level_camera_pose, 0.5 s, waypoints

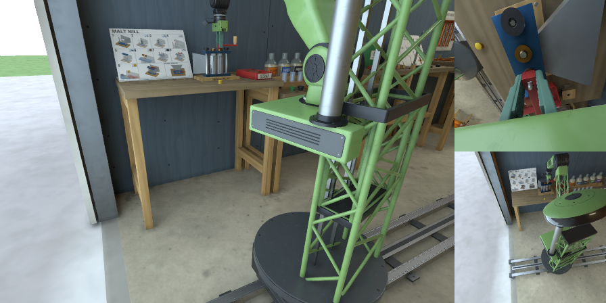R -42 49 1579, 0 100 0, -44 0 90, 21. Base. Camera 1018, 0 40 92, 100 -1 0
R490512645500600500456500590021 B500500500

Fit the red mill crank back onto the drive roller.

R490513645500600500456500590034
